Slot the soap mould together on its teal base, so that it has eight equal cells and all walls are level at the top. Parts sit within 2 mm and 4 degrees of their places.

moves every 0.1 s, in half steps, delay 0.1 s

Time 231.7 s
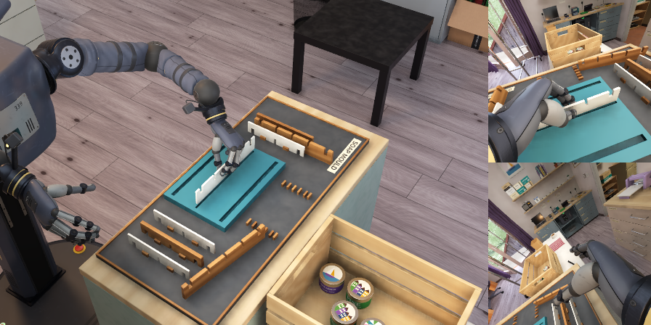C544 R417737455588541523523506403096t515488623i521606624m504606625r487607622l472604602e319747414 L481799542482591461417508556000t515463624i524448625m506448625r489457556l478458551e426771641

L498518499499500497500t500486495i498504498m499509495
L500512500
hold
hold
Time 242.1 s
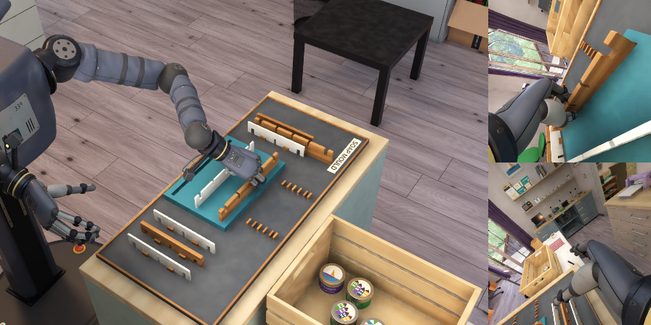C544 R417737455588541523523506403096t515488623i521606624m504606625r487607622l472604602e319747414 L502804538535586537420506560011t514466624i523441626m506440625r490457556l478458551e443771612

L500498500t501501500i500499500m500498500r500502506l501502505
L500482500t501502500i500499500m500498500r500501504l501501503
L500462500t501501500r500500503l500500502
L507452508494492499500r500500502l500500502
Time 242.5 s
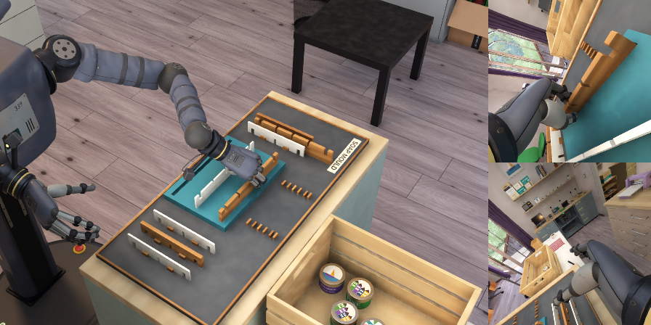C544 R417737455588541523523506403096t515488623i521606624m504606625r487607622l472604602e319747414 L502803538535586537420506560018t515469624i524437626m506437625r490459561l479461555e443771612

L520452518486482498500
L537462530477470496500r500500502
L550476540471458496500r500500502l501500502e500494504
L555490544469452495500e499498502
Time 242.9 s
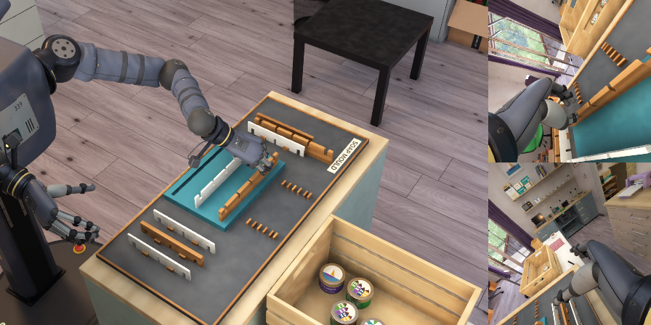C544 R417737455588541523523506403096t515488623i521606624m504606625r487607622l472604602e319747414 L507793542532589532413513548020t515470624i524436626m507436626r490459563l478461557e444768613

L555496544468450494500r500500502
L555500544466450493500l500500501
L555500544466450493500l500500501
L555502544468450494500
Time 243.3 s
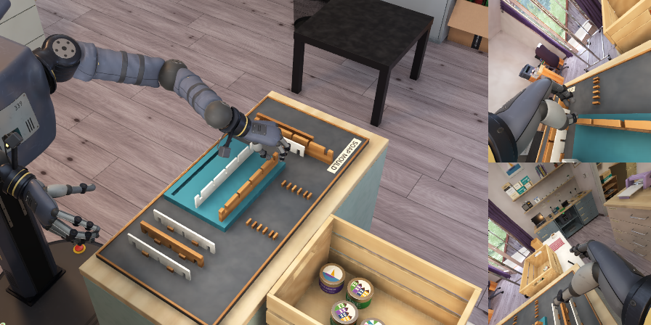C544 R417737455588541523523506403096t515488623i521606624m504606625r487607622l472604602e319747414 L519792551525595520403524509020t515470624i524436626m507436626r490460565l479461559e444769613

L554502546468450494500
L554500546468450494500
L554500546468450494500
L555502544468452494500e508494477
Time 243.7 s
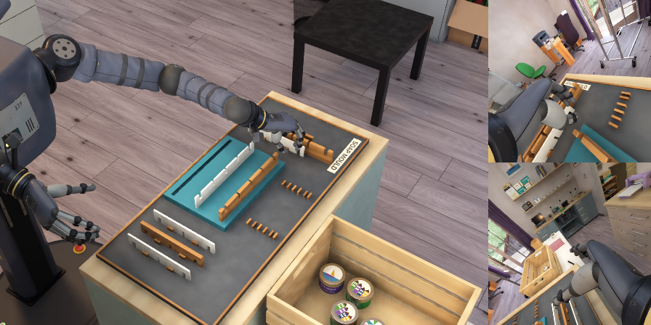C544 R417737455588541523523506403096t515488623i521606624m504606625r487607622l472604602e319747414 L531793560524597504409524466020t515470624i524436626m507435626r490460566l479461559e444771609

L553504543468452494500e509490475
L551504543468452492500
L547508541470454493500
L536512532476464496500
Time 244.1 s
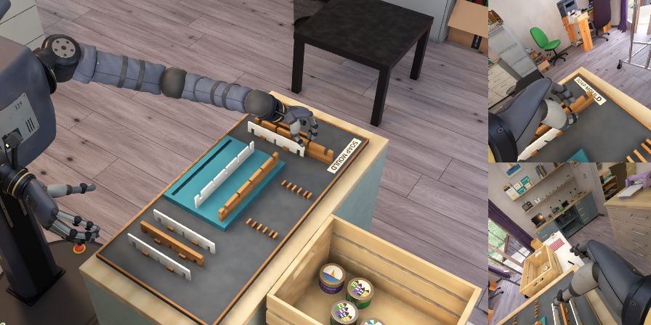C544 R417737455588541523523506403096t515488623i521606624m504606625r487607622l472604602e319747414 L542793569529595490429514431020t515470624i524436626m507435626r490460566l479461559e446769603

L523516521486476498500
L511512509495488498500
L503504503
hold
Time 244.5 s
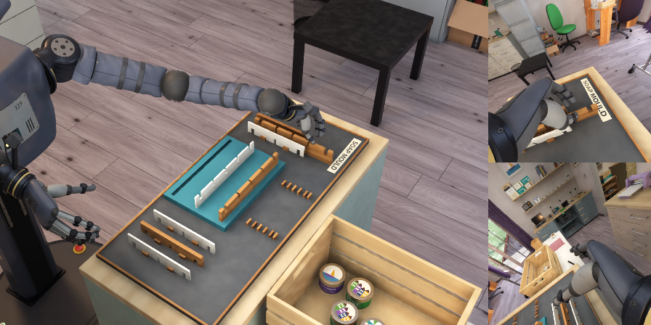C544 R417737455588541523523506403096t515488623i521606624m504606625r487607622l472604602e319747414 L548796574534593484445506417020t515470624i524436626m507435626r490460566l479461559e447767598

hold
L498520499
L498538499
L500544500
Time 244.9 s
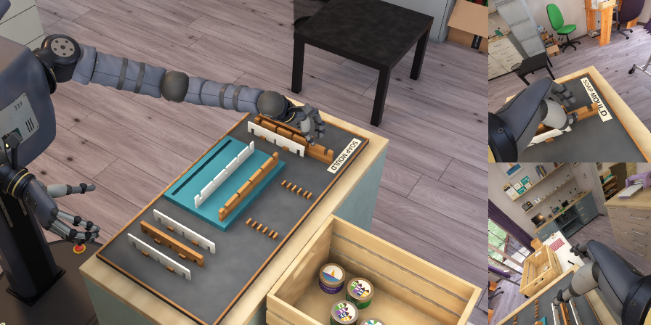C544 R417737455588541523523506403096t515488623i521606624m504606625r487607622l472604602e319747414 L548799574534593484445506417020t515470624i524436626m507435626r490460566l479461559e447768598

L500536500498500499500t500496500i500506500m500505500
L500522500t500495500m500506500
L500508500t500495500i500507500m500506500
Lt500495500i500507500m500506500
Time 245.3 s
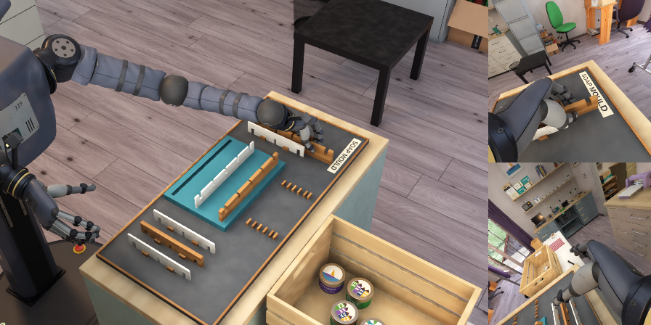C544 R417737455588541523523506403096t515488623i521606624m504606625r487607622l472604602e319747414 L548806574534592484445506417011t515467624i524441626m507440626r490460566l479461559e446771598

Lt500496500i500507500m500506500
L500500500t500501500i500502499m500506500
Lt500493498i499506498m499503498
Lt502480492i498510495m499507495r500500498l500499498
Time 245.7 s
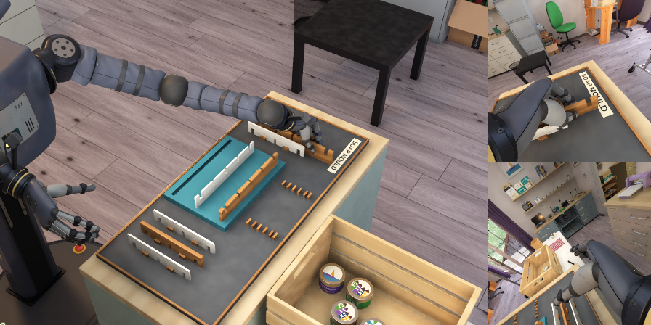C544 R417737455588541523523506403096t515488623i521606624m504606625r487607622l472604602e319747414 L548806574535592484445506417007t515468625i524445626m507445626r490460566l479461559e446771598

Lt503468486i497514494m499511493r500500497l501500497
Lt504467485i496516493m499513493
Lt504469486r500500497l501500498
Lr500500497l500500498
